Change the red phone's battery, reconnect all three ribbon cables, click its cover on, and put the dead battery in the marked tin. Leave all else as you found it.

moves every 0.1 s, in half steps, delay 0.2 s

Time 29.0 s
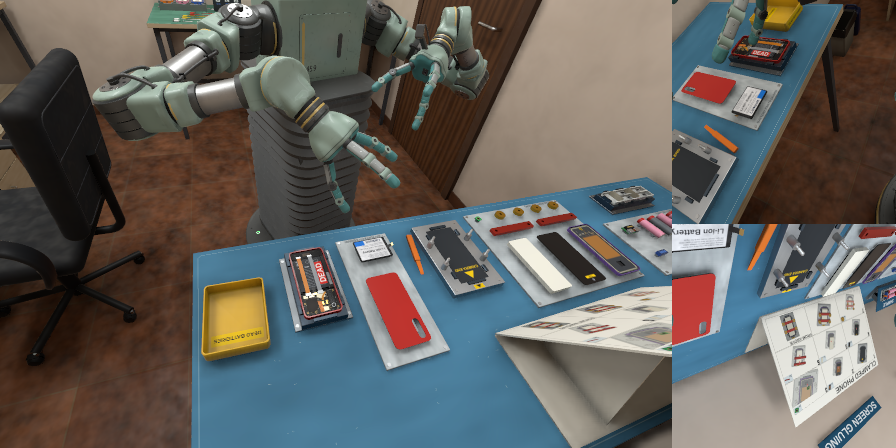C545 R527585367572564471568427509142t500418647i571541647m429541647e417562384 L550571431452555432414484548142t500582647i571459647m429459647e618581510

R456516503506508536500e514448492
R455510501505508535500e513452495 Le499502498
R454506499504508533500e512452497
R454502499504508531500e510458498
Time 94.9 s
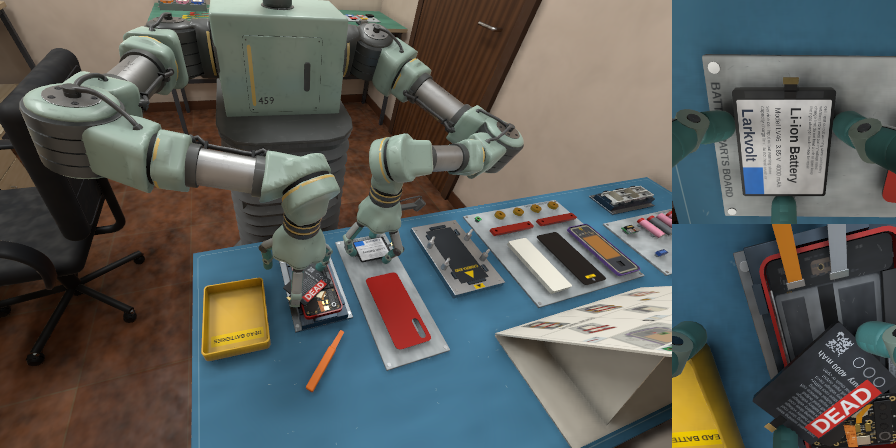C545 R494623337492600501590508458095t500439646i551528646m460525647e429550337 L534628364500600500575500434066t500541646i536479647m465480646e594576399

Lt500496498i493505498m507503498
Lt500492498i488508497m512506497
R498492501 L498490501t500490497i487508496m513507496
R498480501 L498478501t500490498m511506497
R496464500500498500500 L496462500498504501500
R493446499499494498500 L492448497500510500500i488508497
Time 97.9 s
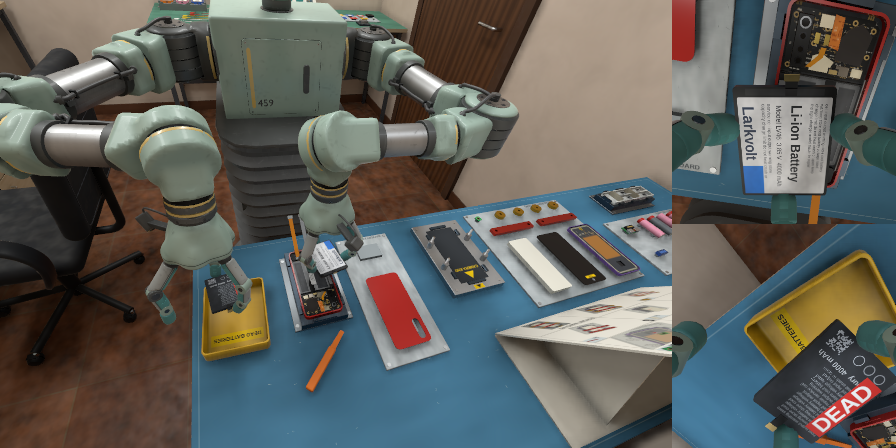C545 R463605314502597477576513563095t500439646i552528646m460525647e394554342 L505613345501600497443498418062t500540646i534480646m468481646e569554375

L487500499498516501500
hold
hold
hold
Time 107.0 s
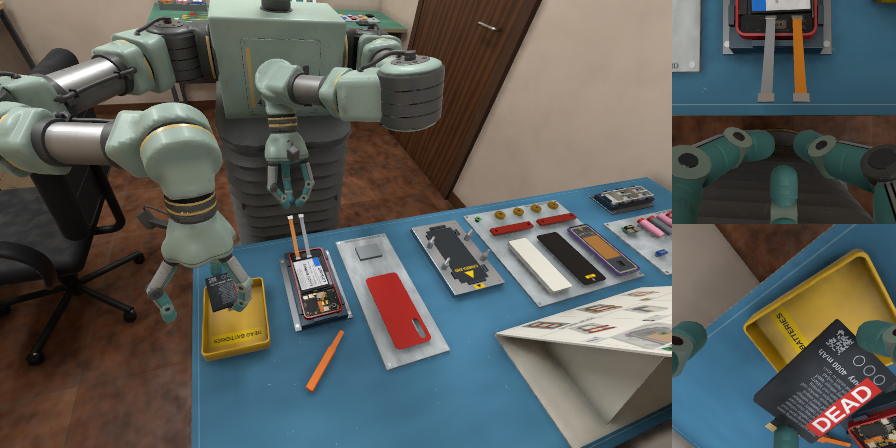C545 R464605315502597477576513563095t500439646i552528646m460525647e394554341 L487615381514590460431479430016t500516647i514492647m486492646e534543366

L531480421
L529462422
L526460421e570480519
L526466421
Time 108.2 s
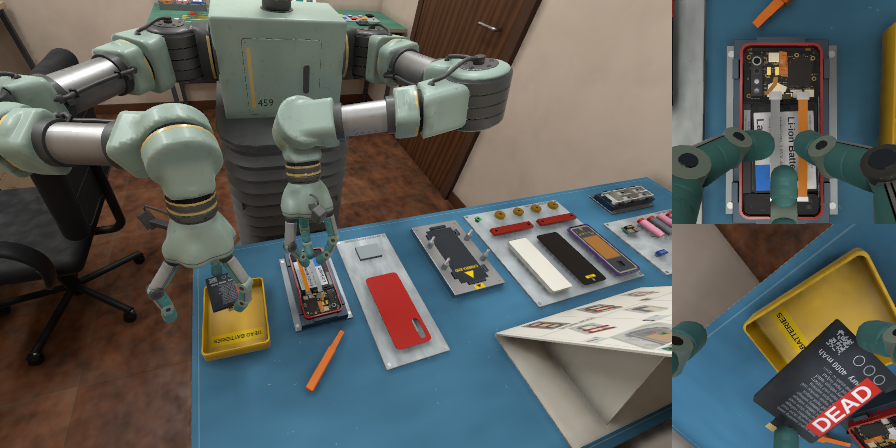C545 R464605315502597477576513563095t500439646i552528646m460525647e394554341 L503613339514591460431480430016t500516647i514492647m486492646e562542373

L525536455
L515538477
L506536493
L500534500
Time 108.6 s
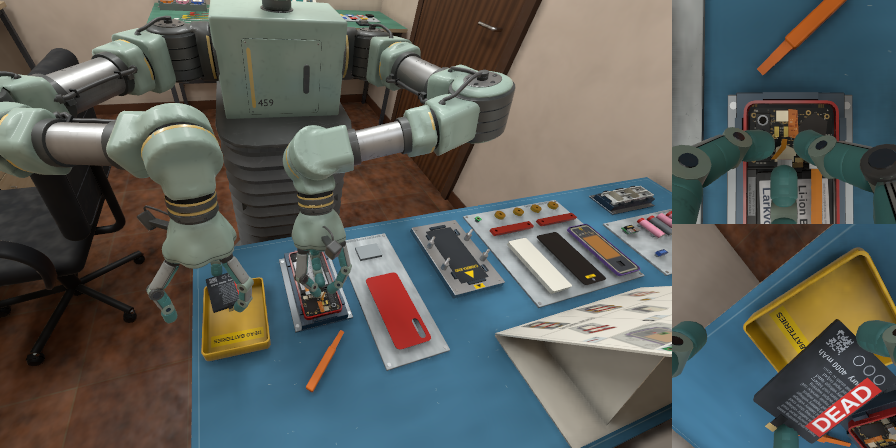C545 R464605315502597477576513563095t500439646i552528646m460525647e394554341 L508619329514591460431480430016t500516647i514492647m486492646e564547373

L501520502
L501500502m497499502
L497482499m494498504
L490464497m493497505
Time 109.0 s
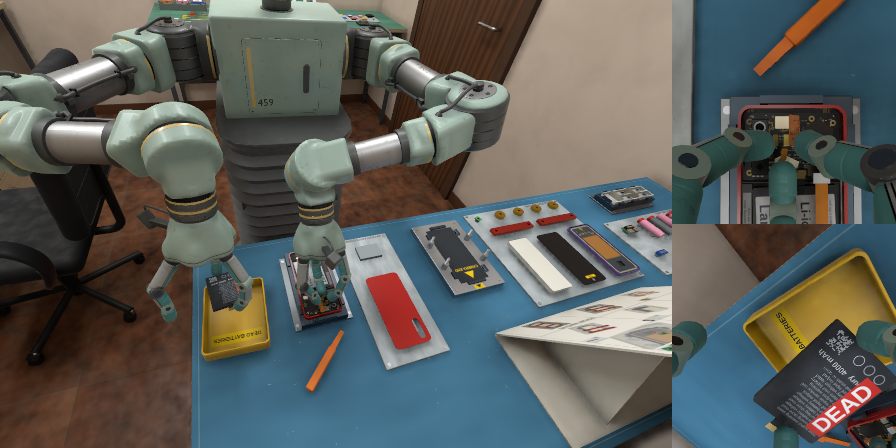C545 R464605315502597477576513563095t500439646i552528646m460525647e394554341 L507623329513591460431479430012t500516647i514492647m491494643e564550373

L477464496m494497504
L467480494m497499501
L467504494m500500499
L479522496m502501499
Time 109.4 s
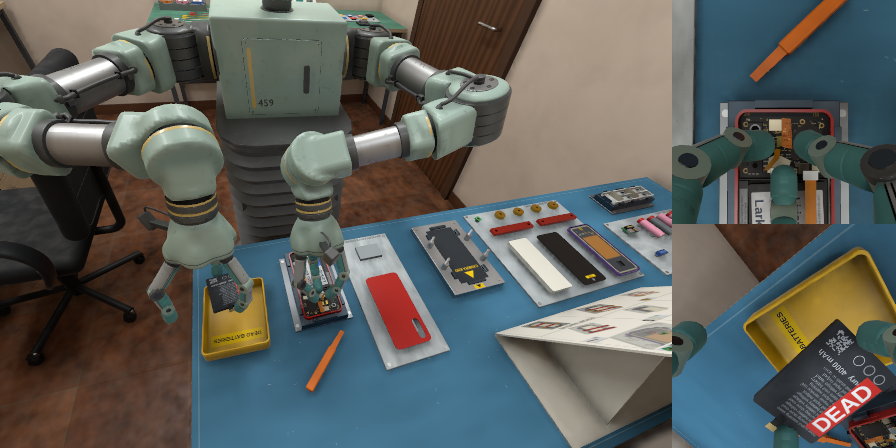C545 R464605315502597477576513563095t500439646i552528646m460525647e394554341 L505618328514591460431479430017t500516647i514492647m484491648e561546372

L491530499m502501499
L499530503
L503516501
L503500501m496498502
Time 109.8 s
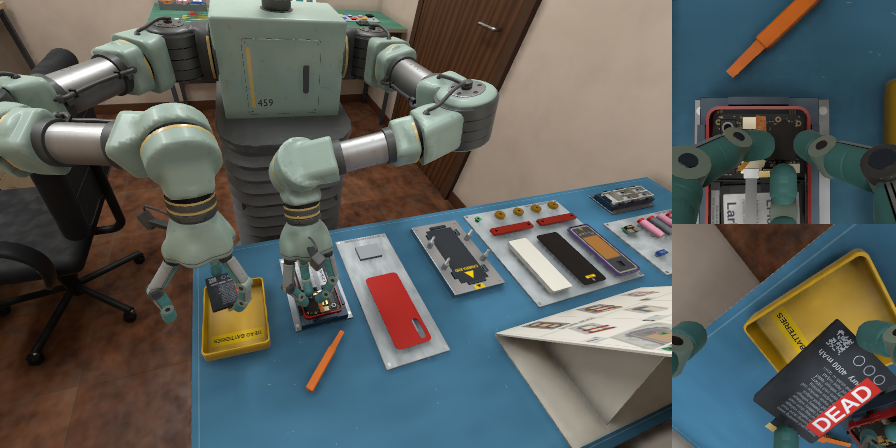C545 R464605315502597477576513563095t500439646i552528646m460525647e394554341 L502622327514591460431479430013t500516647i514492647m490494645e558549371

L507482501m493497503
L512464504m492496504
L516466509m493496503
L517484510m498499501
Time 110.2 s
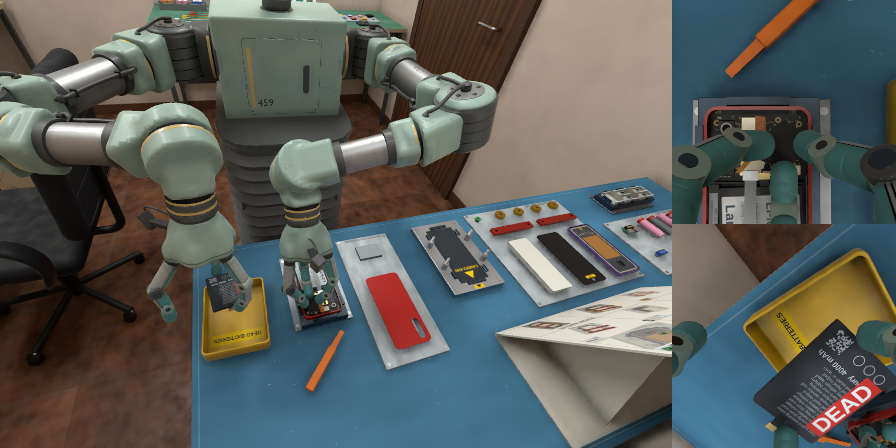C545 R464605314502597477576513563095t500439646i552528646m460525647e394554341 L502621327514591460431479430015t500516647i514492647m487493646e559548371

L515512511m501500500
L509528507m502501499
L505532502
L503528501
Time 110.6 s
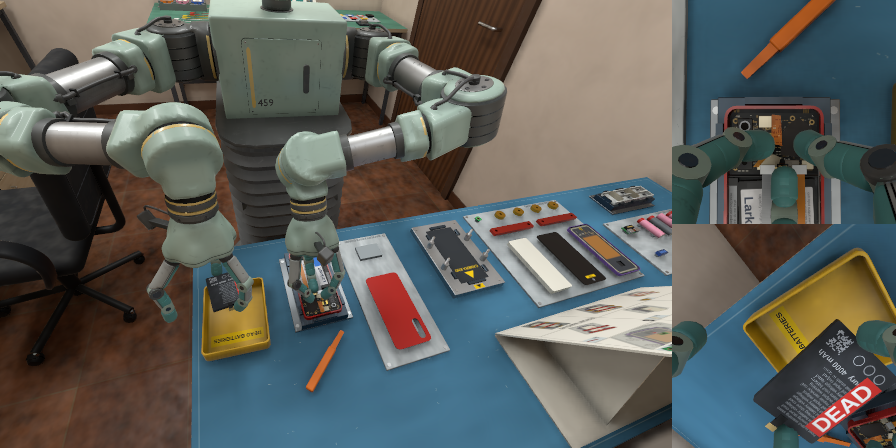C545 R464605315502597477576513563095t500439646i552528646m460525647e394554341 L505621328513590460431479430016t500516647i514492647m486492647e561548372

L503518501
L503502501m495497503
L503482501m492495505
L503458501m491494506
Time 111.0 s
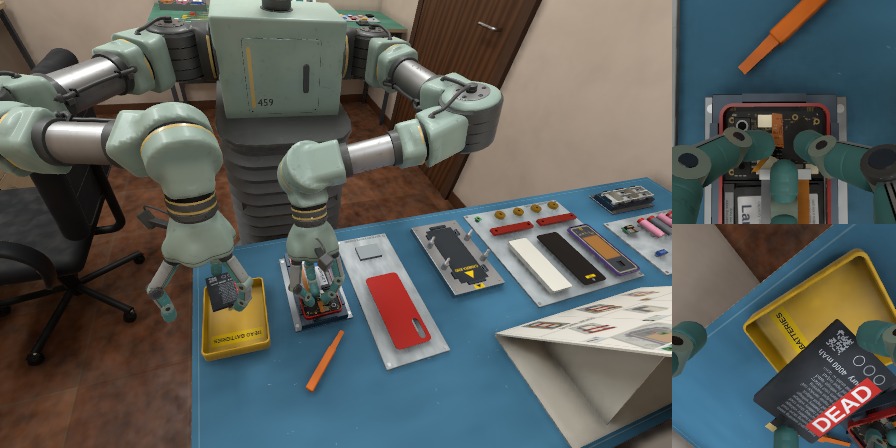C545 R464605315502597477576513563095t500439646i552528646m460525647e394554341 L504623329513591460431479430011t500516647i514492647m492496643e561550372

L501446502m491495505
L501448504m497498501
L500464504m501501499
L501480504m503502498
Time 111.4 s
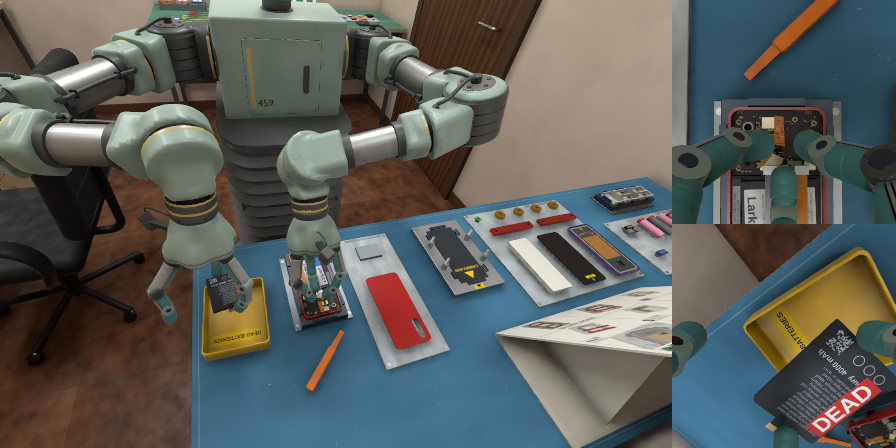C545 R464605315502597477576513563095t500439646i552528646m460525647e394554341 L505617328514591460431479430018t500516647i514492647m483490649e562545372

hold
hold
hold
hold
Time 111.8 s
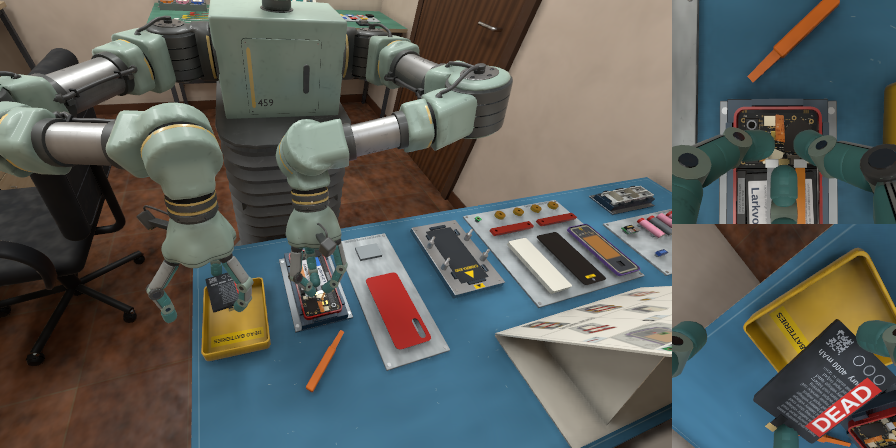C545 R464605315502597477576513563095t500439646i552528646m460525647e394554341 L505614328514591460431479430016t500516647i514492647m486492647e562544373

L507494501503500501500t500508500i507496500m493496500
L515492500508500503500t500516500i514492500m486492500
L533486497519500505500t500523500i521488500m480488500
L548482496528500510500t500526499i524486500m477486500
L562478494538500513500t500525499i524486500m477486500
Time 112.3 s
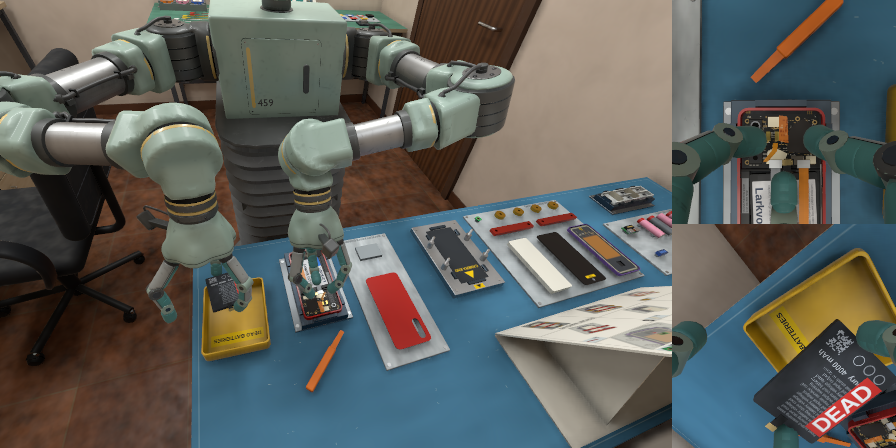C545 R464605315502597477576513563095t500439646i552528646m460525647e394554341 L507614328513592464432481429043t500531647i525486647m475485647e564543374

L569476494540500514500
L568476497540500514500t500509500
L563476496538500513500
L547480499530500510500
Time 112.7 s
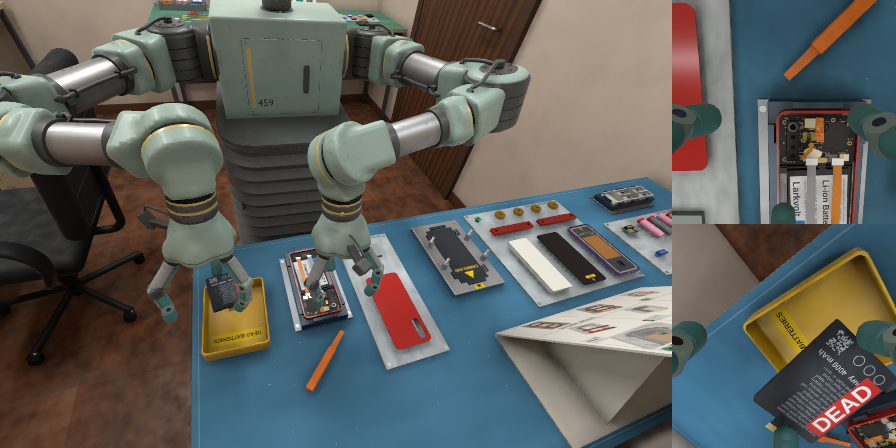C545 R464605315502597477576513563095t500439646i552528646m460525647e394554341 L517611328506599485433493426093t500555646i548473647m453472647e571542377

L534484499520500507500m499500500
L518492501510500504500
hold
hold
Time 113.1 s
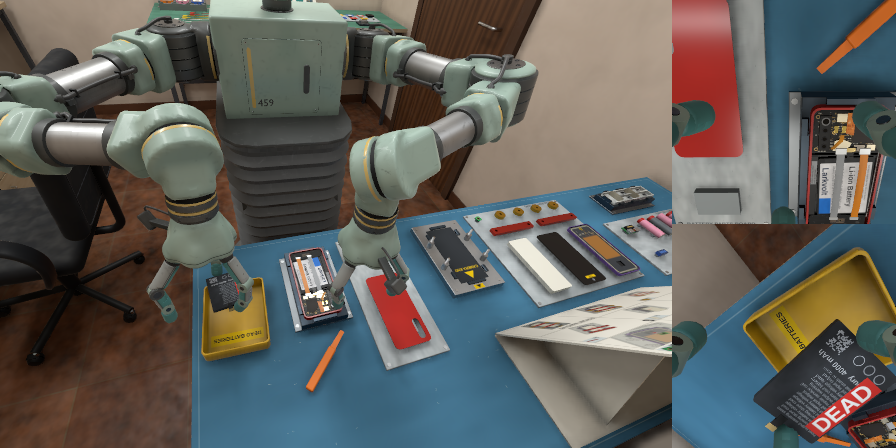C545 R464605315502597477576513563095t500439646i552528646m460525647e394554341 L524608327500600499433500426095t500556647i549472647m452472647e573541378

L499498503
hold
hold
hold
L509502507
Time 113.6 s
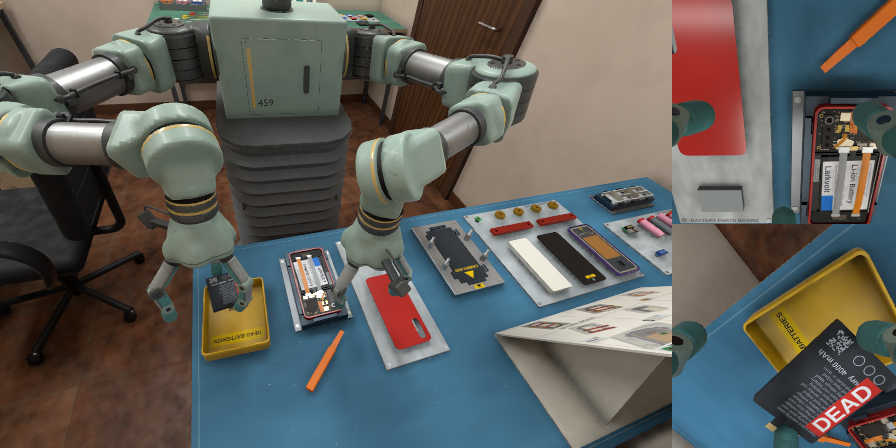C545 R464605315502597477576513563095t500439646i552528646m460525647e394554341 L524608327500600500433500426095t500556647i549472647m452472647e573541378

L520506512
L541516522500498500500
L560524532
L575534541
L580542544
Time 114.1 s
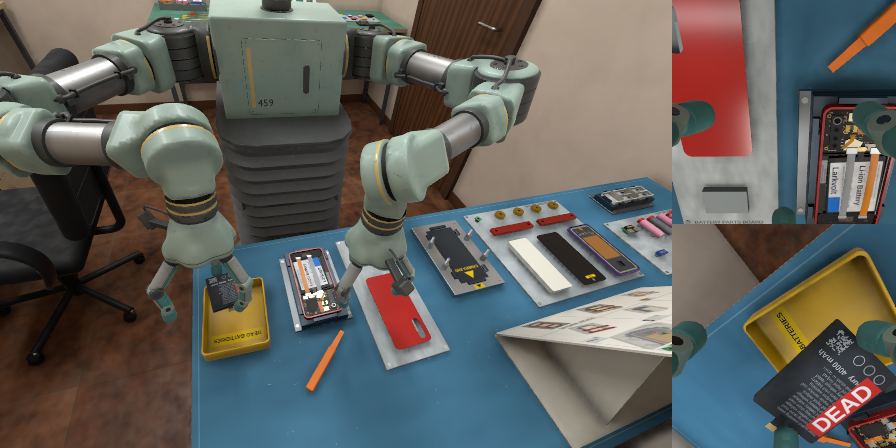C545 R464605315502597477576513563095t500439646i552528646m460525647e394554341 L528610329500600500433500426095t500556647i549472647m452472647e577543381

L566554536
L547564526502498499500
L523564515
L509556507
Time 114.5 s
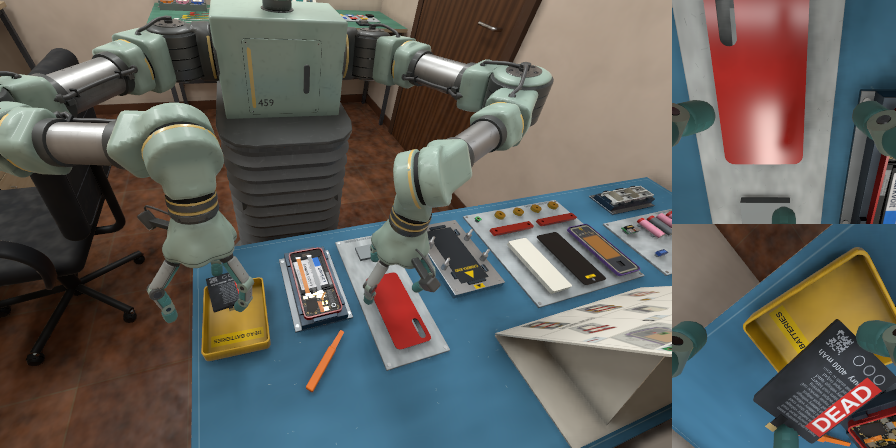C545 R464605315502597477576513563095t500439646i552528646m460525647e394554341 L540618335500600500434500425095t500556647i549472647m452472647e587548388

L501542502
L499530503
L499516503
hold
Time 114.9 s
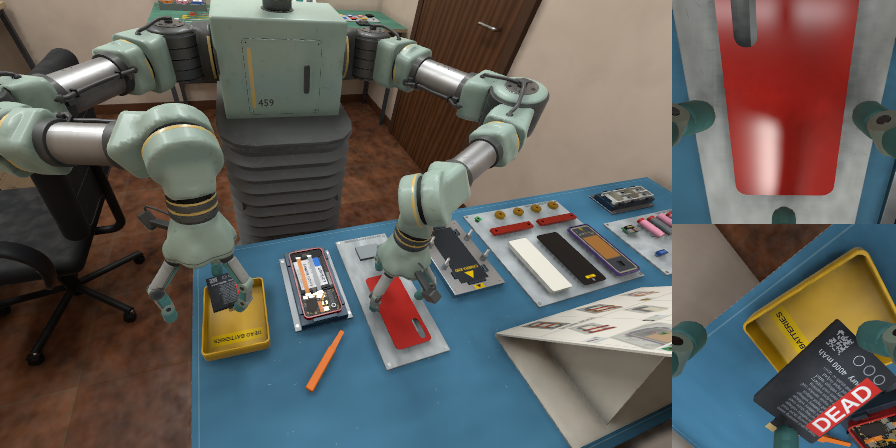C545 R464605315502597477576513563095t500439646i552528646m460525647e394554341 L542627336500600501434501425095t500556647i549472647m452472647e587553388

hold
hold
Lt500496500i497502500m503502500
Lt500488500i490506500m510506500
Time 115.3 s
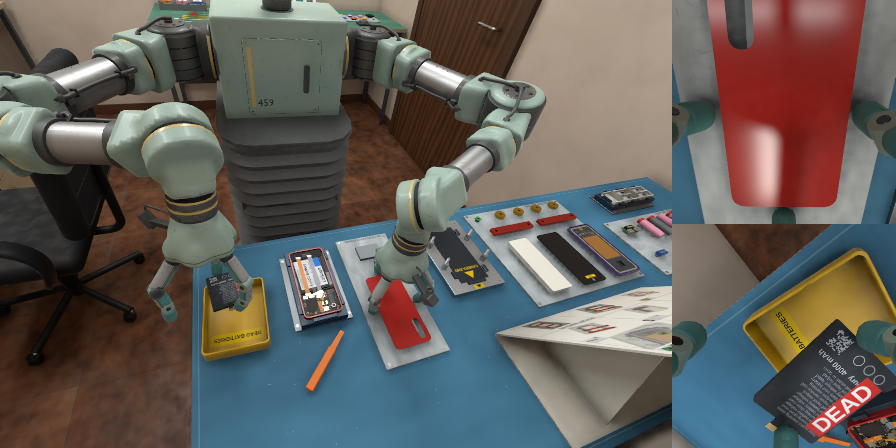C545 R464605315502597477576513563095t500439646i552528646m460525647e394554341 L542628336500600501434501425096t500556647i549472647m452472647e587553388

Lt500489500
Lt500489500i490506500m511506500
Lt500499500i498501500m501501500
Li497502500m502501500
hold
Li498503500
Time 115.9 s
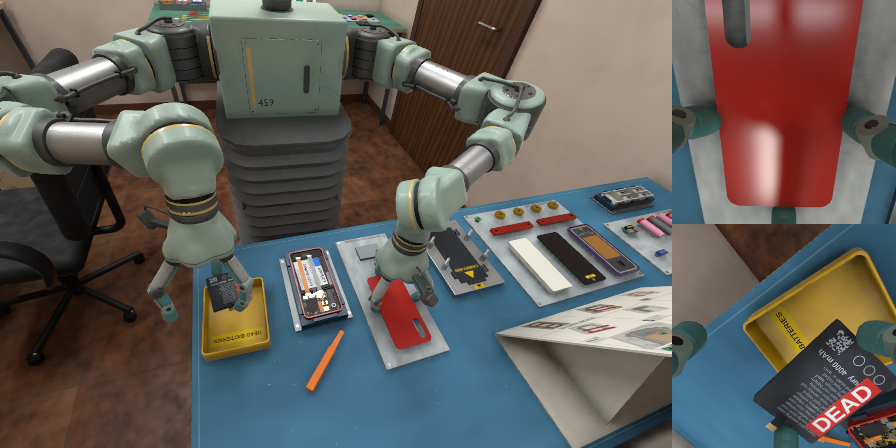C545 R464605315502597477576513563095t500439646i552528646m460525647e394554341 L542628336500600500434501425085t500549647i545474647m457475647e587553388

L501500502
L501490502
L499476503
L499454503
L493440505
L478436509
L456446513
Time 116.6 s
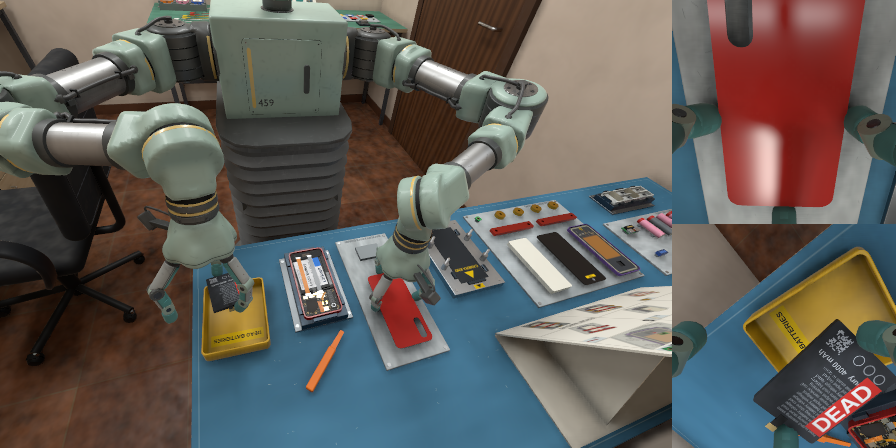C545 R464605315502597477576513563095t500439646i552528646m460525647e394554341 L542625336500600500434501425085t500550647i545475647m457475647e587550388

L430464519
L413482524500502500500
L403494528
R499498503500498500500 L402500529e450516462
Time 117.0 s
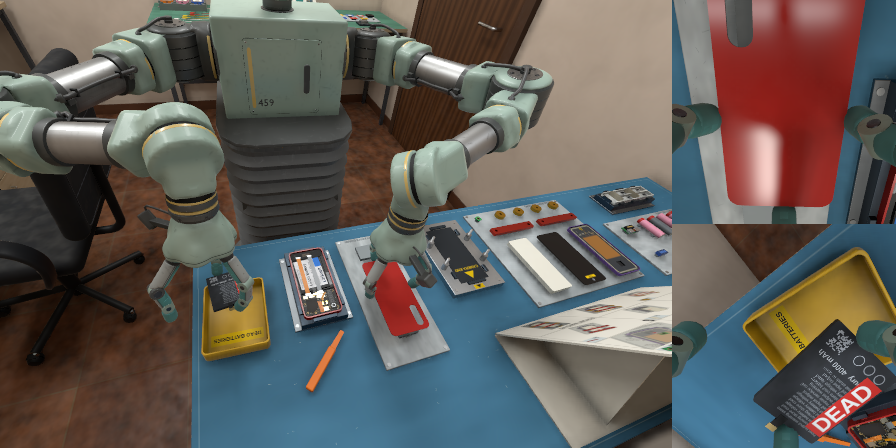C545 R464605315502597477576513563095t500439646i552528646m460525647e394554341 L534617338500600500434500425085t500550647i545475647m457475647e584546385

L402502529
L402502529
R501496502 L402500529t500497499m501501500
L405500527
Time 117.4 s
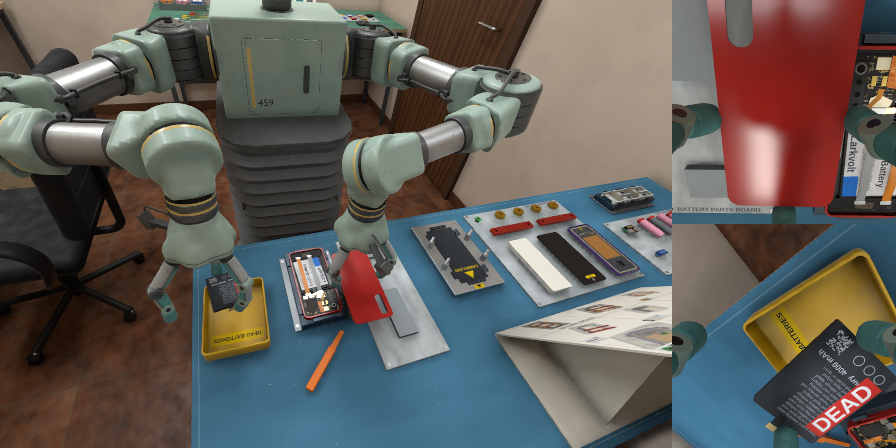C545 R464605315502597477576513564095t500439646i552528646m460525647e394554342 L518617343501600500434501425085t500550647i545475647m457475647e575548379

L423500522
L445500518
L470498512
hold
